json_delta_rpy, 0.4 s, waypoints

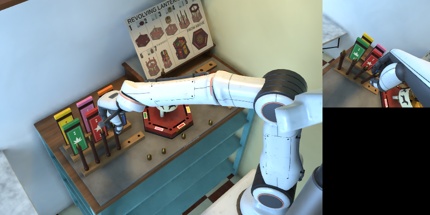R 600 220 186, 0 -1 -100, 100 -1 0, 19, tips 21 46 177, 34 87 178, 9 87 178, -14 57 94, -30 55 84. Base. Camera -92 539 1129, 52 -41 -75, -64 -77 -2

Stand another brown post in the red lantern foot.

{"arm": {"position": {"x": 0.1, "y": 0.0, "z": 0.1}, "grip": 0.05, "thumb": {"thumb_x": 0.1, "thumb_y": 6.1, "thumb_z": 0.0}, "index": {"index_x": 0.1, "index_y": -7.7, "index_z": 0.1}, "middle": {"middle_x": 0.0, "middle_y": -8.0, "middle_z": 0.1}, "ring": {"ring_x": -0.1, "ring_y": -0.1, "ring_z": -0.6}, "little": {"little_x": 0.7, "little_y": -0.6, "little_z": -0.6}}}
